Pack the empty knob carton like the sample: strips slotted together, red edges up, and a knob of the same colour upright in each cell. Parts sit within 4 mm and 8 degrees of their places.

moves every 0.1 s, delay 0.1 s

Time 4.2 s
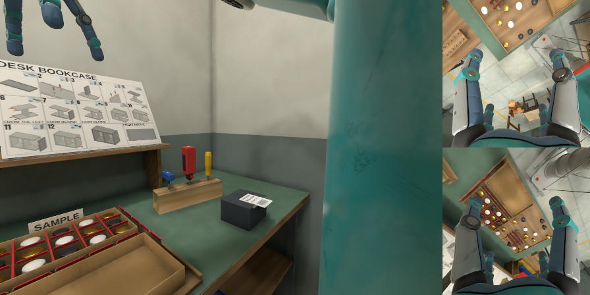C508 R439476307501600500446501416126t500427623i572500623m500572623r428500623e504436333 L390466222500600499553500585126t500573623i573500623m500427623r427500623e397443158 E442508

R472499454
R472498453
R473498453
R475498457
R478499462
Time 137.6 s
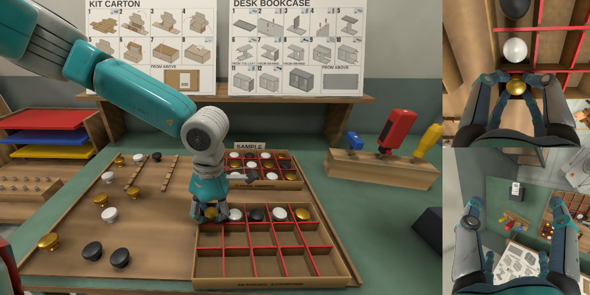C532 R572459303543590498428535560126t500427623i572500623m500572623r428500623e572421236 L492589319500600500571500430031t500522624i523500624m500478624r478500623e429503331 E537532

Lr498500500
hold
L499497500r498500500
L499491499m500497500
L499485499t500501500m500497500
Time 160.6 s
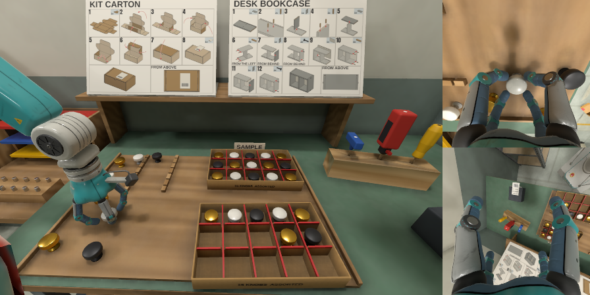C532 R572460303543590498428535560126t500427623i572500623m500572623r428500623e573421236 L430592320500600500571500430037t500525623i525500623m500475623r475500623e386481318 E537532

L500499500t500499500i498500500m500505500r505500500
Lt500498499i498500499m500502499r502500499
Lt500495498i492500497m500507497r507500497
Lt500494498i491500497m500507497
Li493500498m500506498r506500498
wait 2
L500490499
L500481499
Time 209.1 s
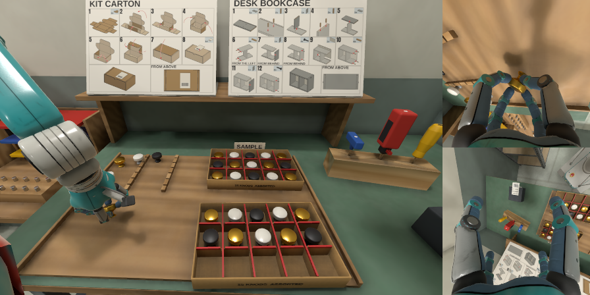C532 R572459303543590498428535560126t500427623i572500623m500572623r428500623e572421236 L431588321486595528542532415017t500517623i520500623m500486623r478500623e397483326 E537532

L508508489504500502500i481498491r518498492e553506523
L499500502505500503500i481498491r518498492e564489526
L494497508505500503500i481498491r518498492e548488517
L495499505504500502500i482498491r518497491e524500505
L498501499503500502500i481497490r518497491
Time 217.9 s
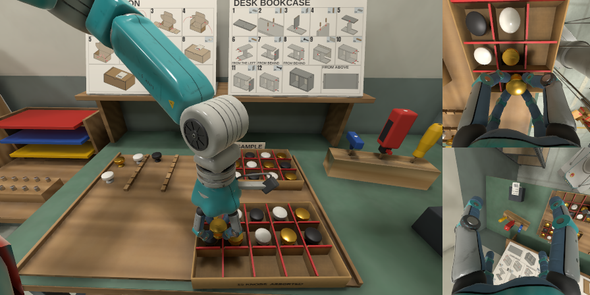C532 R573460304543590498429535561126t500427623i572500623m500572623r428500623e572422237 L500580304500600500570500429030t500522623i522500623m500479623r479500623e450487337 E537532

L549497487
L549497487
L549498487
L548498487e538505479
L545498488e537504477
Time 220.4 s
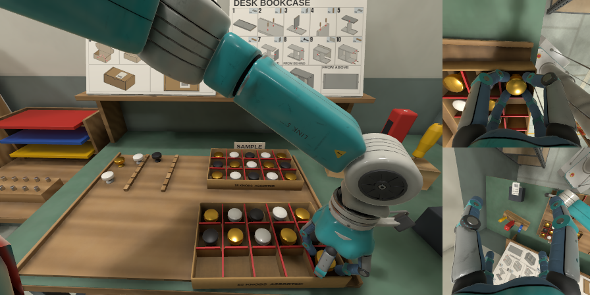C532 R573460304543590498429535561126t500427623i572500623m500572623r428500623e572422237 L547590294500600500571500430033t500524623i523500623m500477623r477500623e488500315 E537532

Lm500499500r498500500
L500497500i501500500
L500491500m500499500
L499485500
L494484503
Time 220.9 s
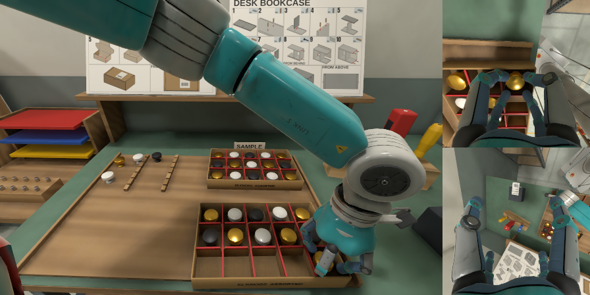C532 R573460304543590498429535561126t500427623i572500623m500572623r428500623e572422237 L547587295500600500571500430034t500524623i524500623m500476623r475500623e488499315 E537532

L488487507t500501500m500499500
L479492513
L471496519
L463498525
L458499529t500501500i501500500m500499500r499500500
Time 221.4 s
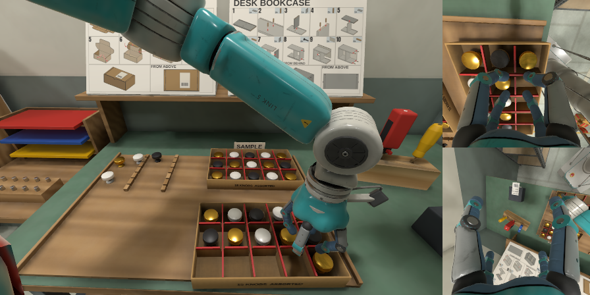C532 R573460304543590498429535561126t500427623i572500623m500572623r428500623e572422237 L537583302501600500571500430036t500525623i525500623m500475623r475500623e480495324 E537532

L456499531
L456499531
L456499530
L456499530i501500500m500499500r499500500
L456499531
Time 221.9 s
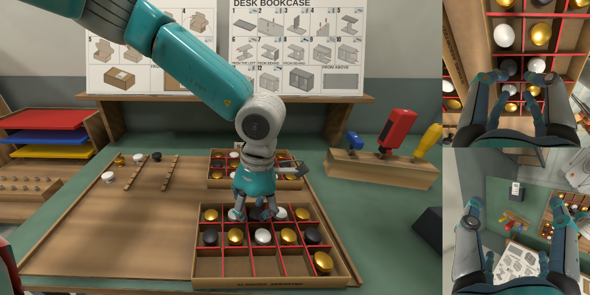C532 R573460304543590498429535561126t500427623i572500623m500572623r428500623e572422237 L513583319500600500571500430038t500526623i526500623m500475623r474500623e458490335 E537532

L456499531e463488507
L456499530e463486505
L456499530t500501500
L455499530
L456498531i501500500m500499500r499500500
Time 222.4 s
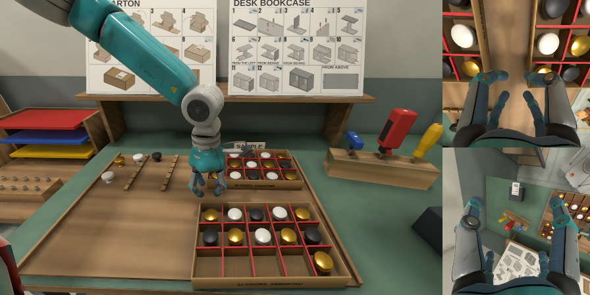C532 R573460304543590498429535561126t500427623i572500623m500572623r428500623e572422237 L488583336500600500571500430039t500526623i526500623m500474623r474500623e436483339 E537532

L456499531
L456499530
L456499531501500500500
L456499531t500501500
L456499530e479494494
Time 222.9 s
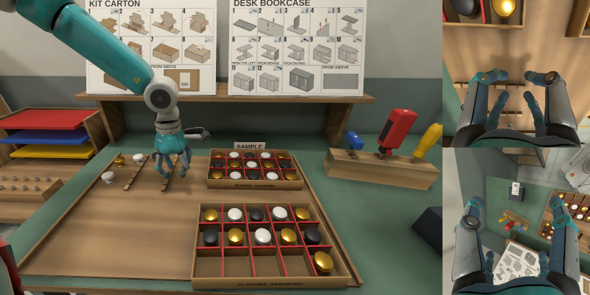C532 R573460304543590498429535561126t500427623i572500623m500572623r428500623e572422237 L467583351500600500571500430040t500527623i527500623m500473623r473500623e417478336 E537532

L456499530e484495495
L456498531
L456499531i501500500m500499500r499500500
L456500529
L459499528
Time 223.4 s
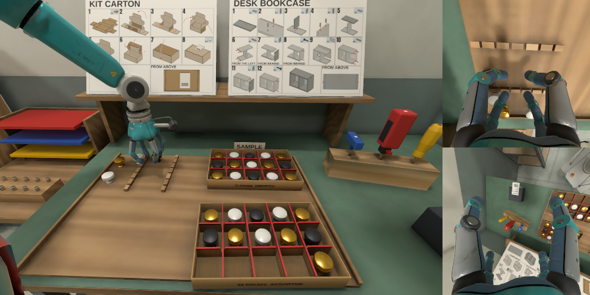C532 R572459303543590498428535560126t500427623i572500623m500572623r428500623e572421236 L440583368501600500572500430042t500528623i527500623m500473623r472500623e407476332 E537532

L465500524
L473502518
L484504511
L492505505
L496504501
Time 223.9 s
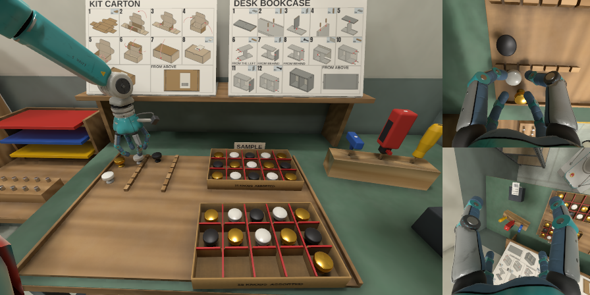C532 R572459303543590498428535560126t500427623i572500623m500572623r428500623e573421236 L425584378501600500572499430042t500528623i528500623m500472623r472500623e404481330 E537532

L499502500
hold
hold
hold
L499506501t500498499i497500499m500503499r503500499
L499513503t500494498i491500497m500508497r509500497
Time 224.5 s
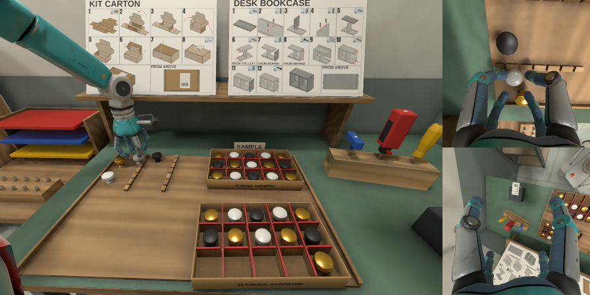C532 R572459303543590498428535560126t500427623i572500623m500572623r428500623e572421236 L425585379500600500571500430042t500528623i528500623m500472623r472500623e404482330 E537532

L499515502t500499500i498500500m500502500r502500500
L499511501t500496499i494500498m500505499r506500498
L499506499t500502502i503500502m500497502r497500502
Lt500502501i503500501r497500501
hold
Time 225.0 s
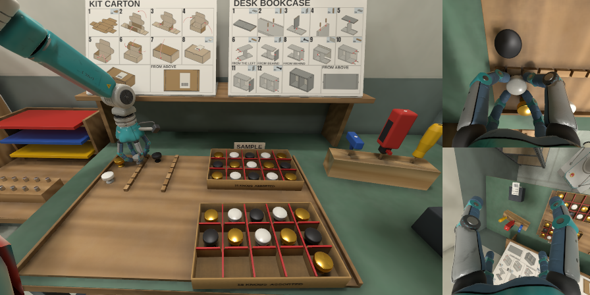C532 R572459303543590498428535560126t500427623i572500623m500572623r428500623e572421236 L424592380500600500571500430034t500524622i523500622m500477622r477500622e407488330 E537532

Lt500496500i497500500m500503500r503500500
Lt500495500m500505500r504500500
Lt500495500
Lt500495500i496500500m500505500r504500500
Lt500500499i501500500m500499500r505500500
Lt500498499i498500499m500503499r502500499
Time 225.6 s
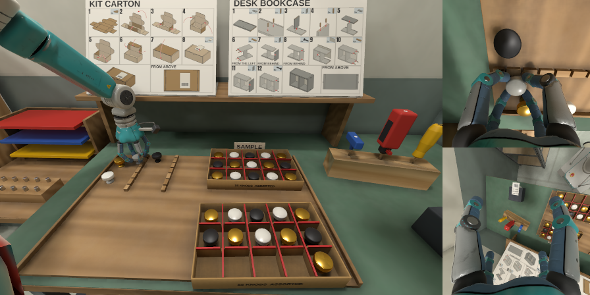C532 R572459303543590498428535560126t500427623i572500623m500572623r428500623e572421236 L424592380500600500571500430031t500522624i523500623m500478624r478500623e407488330 E537532

Lt500494497i493500497m500508496r506500497
Lt500494498m500508497r504500497
Li494500498m500507498r505500498
Lm500506498
hold
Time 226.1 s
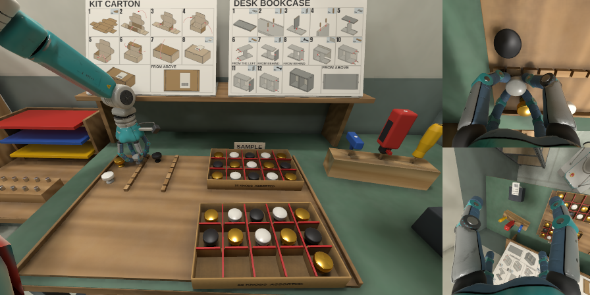C532 R572459303543590498428535560126t500427623i572500623m500572623r428500623e572421236 L424592380500600500571500430030t500521623i522500623m500478623r479500622e407488330 E537532

hold
L500489500
L500480500i494500498m500507497
L500476499r506500498
L502478497i493500498
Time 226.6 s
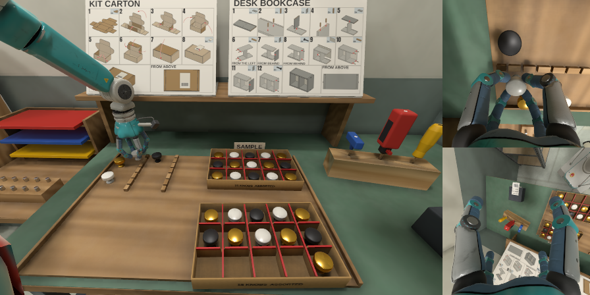C532 R572459303543590498428535560126t500427623i572500623m500572623r428500623e572421236 L424587380500600500571500430030t500521623i522500623m500478623r479500623e406485330 E537532

L507482494
L512488489
L519492483t500494498m500508498
L526495478e504488503
L532497473i493500497m500508497
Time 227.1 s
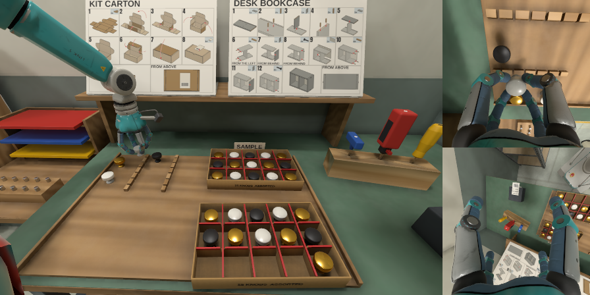C532 R572459303543590498428535560126t500427623i572500623m500572623r428500623e572421236 L431580374500600500571500430029t500521623i522500623m500478623r479500623e403477330 E537532

L538497469i492500497r507500498
L541498466
L542498465r507500497
L542498464m500509497
L542497464499500500500
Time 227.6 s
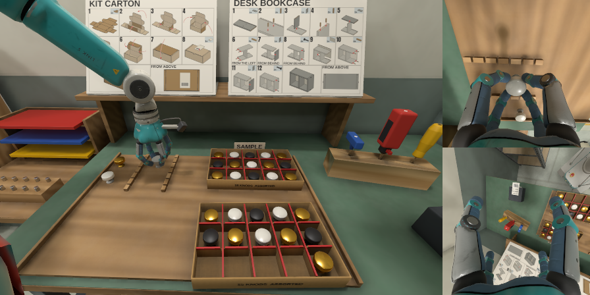C532 R573460304543590498429535561126t500427623i572500623m500572623r428500623e572422237 L453581358500600500571500430029t500521623i522500623m500479623r479500623e409474334 E537532

L541498465
L542498465
L542498464e529508507
L542497465e534506507
L541498465e534509505
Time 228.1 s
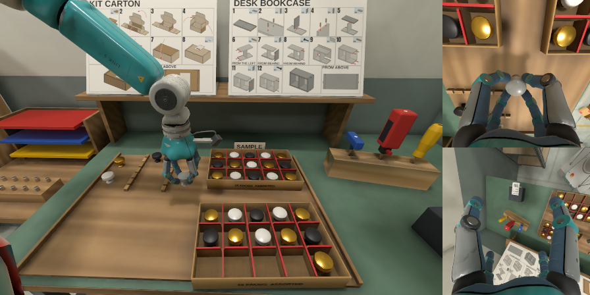C532 R572459303543590498428535560126t500427623i572500623m500572623r428500623e572421236 L476579338500600500571500430029t500521623i522500623m500479623r479500623e421477336 E537532

L541498465
L541498465
L541498465
L541497465
L542497465
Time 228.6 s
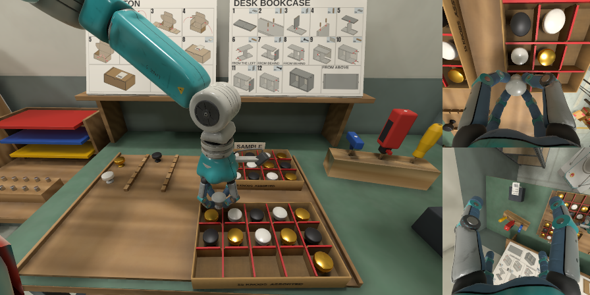C532 R572459303543590498428535560126t500427623i572500623m500572623r428500623e572421236 L499579319500600500571500430029t500521623i522500623m500479623r479500623e441483337 E537532

L542498465e544510491
L541498465
L540498465
L539497466
L533499471
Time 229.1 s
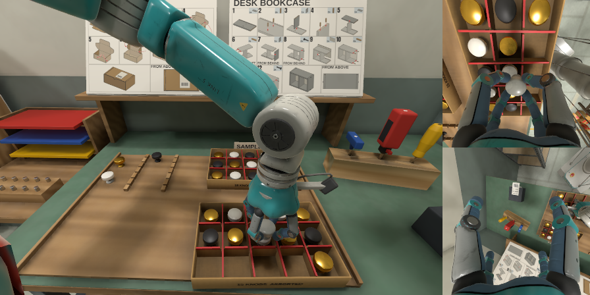C532 R573460304543590498429535561126t500427623i572500623m500572623r428500623e572422237 L522580302500600500571500429029t500521623i522500623m500479623r479500623e465490333 E537532

L526500477
L517502485
L509504491
L503504496
L500502499
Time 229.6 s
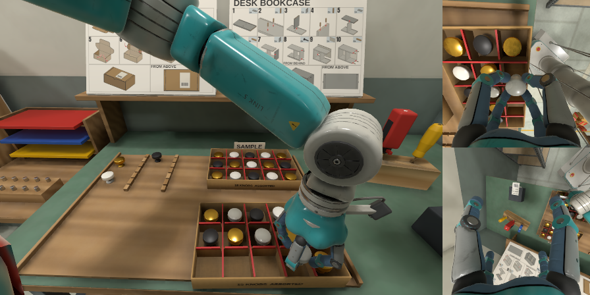C532 R573460304543590498429535561126t500427623i572500623m500572623r428500623e572422237 L533581293500600500571500429029t500521623i522500623m500479623r479500623e477494325 E537532

hold
hold
hold
L499507501
L500514503
L500516503
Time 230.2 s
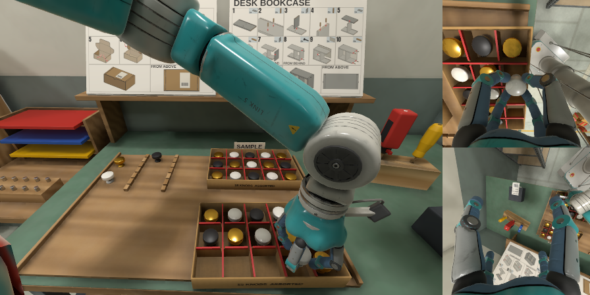C532 R573460304543590498429535561126t500427623i572500623m500572623r428500623e572422237 L533583293500600500571500429029t500521623i522500623m500479623r479500623e478496325 E537532

L500514501
L500509499
L500504499t500495498i494500497m501507497r505500498
L499500499t500498499i498500499m500502499r502500499
L499497499t500501500i501500500m500499500r499500500
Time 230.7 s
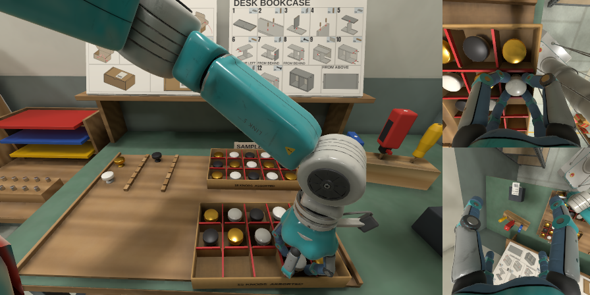C532 R573460304543590498429535561126t500427623i572500623m500572623r428500623e572422237 L533590294500600500571500429029t500521623i522500623m500479623r479500623e478500323 E537532

Lt500502500i502500500m500498500r498500500
hold
hold
hold
L500491500i499500500
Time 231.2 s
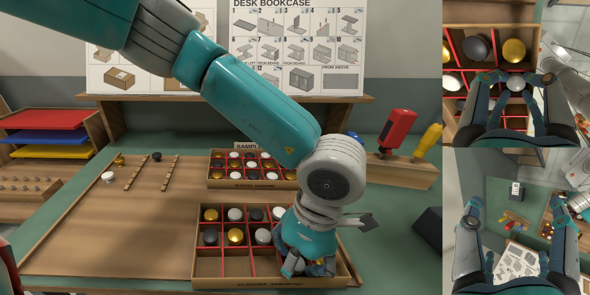C532 R573460304543590498429535561126t500427623i572500623m500572623r428500623e572422237 L533590294500600500571500429033t500523623i524500623m500477623r477500623e478500323 E537532

L499484500r501500500
L496484503r500500501
L491488507t500501500i501500500m500499500r499500500
L484492515
L477495522t500501500
